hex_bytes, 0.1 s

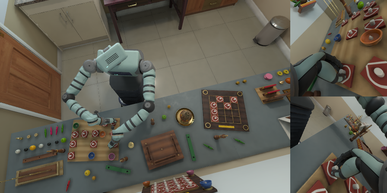R -353 1150 203, 0 100 0, 100 0 5, 13, tips 13 27 105, 20 52 106, 6 52 106. L -329 1150 23, 0 100 0, 67 0 75, 16, tips 12 -26 104, 20 -55 105, 5 -54 105. Base. Camera 1182, -6 94 35, 100 7 0

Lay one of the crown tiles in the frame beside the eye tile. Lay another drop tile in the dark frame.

800800800800800800FFF7FF8198018007E98018007E9801800800800800800800E3F8007EF801800819801800813801800800800
